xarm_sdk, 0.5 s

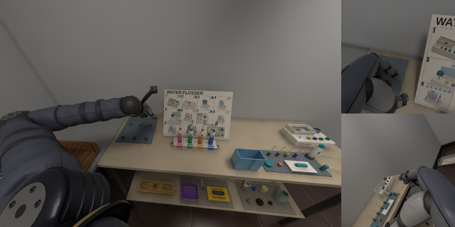R 338 -470 290, 71 67 -21, 69 -72 3, 96, tips 15 -12 123, 21 106 124, 4 106 125, -13 107 122, -28 104 102. L 467 410 196, 49 -22 -84, -41 -91 0, 14, tips 15 -26 124, 15 -68 126, 6 -43 74, -10 -40 66, -21 -39 59. Base. Head 36 36. Camera 121 51 566, 66 47 -59, 58 -81 0
right.set_servo_cartesian([338.4, -470.4, 289.9, 171.4, -77.6, 52.3])
right.set_gripper_position(850)
right.move_thumb(14.9, -12.0, 123.1)
right.move_index(21.1, 105.6, 124.2)
right.move_middle(3.9, 106.3, 125.3)
right.move_ring(-12.5, 106.7, 121.6)
right.move_little(-28.1, 104.4, 102.2)
left.set_servo_cartesian([467.2, 409.9, 196.2, -179.8, -32.6, -24.5])
left.set_gripper_position(123)
left.move_thumb(15.2, -26.5, 124.2)
left.move_index(15.1, -67.9, 125.5)
left.move_middle(6.0, -43.0, 73.9)
left.move_ring(-9.8, -40.3, 66.1)
left.move_little(-21.3, -38.6, 59.2)
base.move(0.0, 0.0, 0.0)
head.move(35.6, 35.9)

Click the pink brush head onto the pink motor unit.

finish()
